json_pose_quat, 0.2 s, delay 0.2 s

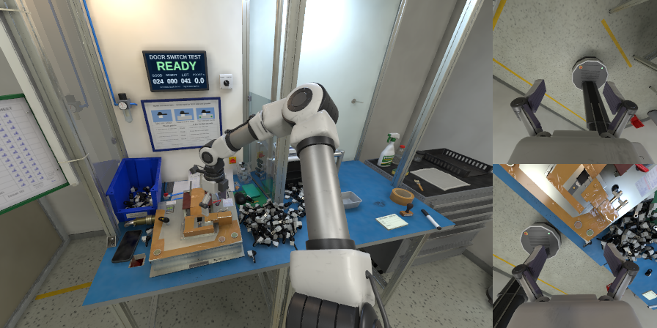R 505 -501 269, 6 0 -100, 4 -100 0, 96. L 564 248 327, 0 0 -100, 0 -100 0, 96. Camera 105 -78 758, 47 -74 -48, -84 -53 0
{"right": {"position": [0.505, -0.501, 0.269], "rotation": [0.000, 0.999, 0.018, 0.031], "gripper": 0.096}, "left": {"position": [0.564, 0.248, 0.327], "rotation": [0.002, -1.000, 0.000, 0.001], "gripper": 0.096}}

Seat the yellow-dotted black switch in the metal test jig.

{"right": {"position": [0.602, -0.483, 0.248], "rotation": [-0.005, 0.993, 0.050, 0.104], "gripper": 0.087}, "left": {"position": [0.563, 0.247, 0.328], "rotation": [0.000, -1.000, 0.000, 0.000]}}
